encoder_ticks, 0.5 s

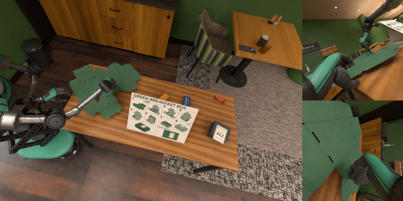R joints 78 26 -36 53 77 -81 -103, 716 -198 91, 53 0 -85, -23 96 -14, 0, tips 16 39 123, 20 52 125, 4 50 124, -12 45 121, -28 49 109. L joints 49 10 -93 119 -50 -105 88, 394 -101 58, 72 -12 -68, -69 -14 -71, 48, tips 15 -15 124, 21 -78 125, 4 -79 125, -12 -79 122, -27 -81 110. Torso joints 168. Base. Camera 566 -849 1065, 31 38 -87, 86 -51 9
2940,2338,1636,2654,2927,1124,870,0,16,39,123,20,52,125,4,50,124,-12,45,121,-28,49,109,2603,2156,984,3403,1479,854,3051,48,15,-15,124,21,-78,125,4,-79,125,-12,-79,122,-27,-81,110,168,0,0,2048

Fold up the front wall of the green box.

2989,2317,1630,2623,2921,1084,895,0,19,66,110,20,34,117,5,43,121,-12,44,120,-28,49,109,2603,2156,984,3403,1480,854,3051,49,15,-15,124,21,-79,125,4,-79,125,-13,-79,122,-27,-81,110,168,0,0,2048
